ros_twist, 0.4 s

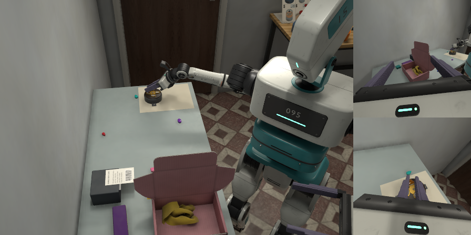R -11 -786 72, 19 -75 -63, -97 -25 0, 18. L 409 129 318, 27 -96 -12, -96 -27 6, 128. Base. Camera 989 148 1085, -60 -44 -67, -60 80 0

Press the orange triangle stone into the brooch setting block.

right_twist: {linear: {x: -0.001, y: -0.001, z: -0.024}, angular: {x: 0.00, y: 0.00, z: 0.00}}
right_gripper: {position: 0.000}
left_twist: {linear: {x: 0.000, y: 0.000, z: 0.000}, angular: {x: 0.00, y: 0.00, z: 0.00}}
left_gripper: {position: 0.128}
cmd_vel: {linear: {x: 0.000, y: 0.000}, angular: {z: 0.000}}
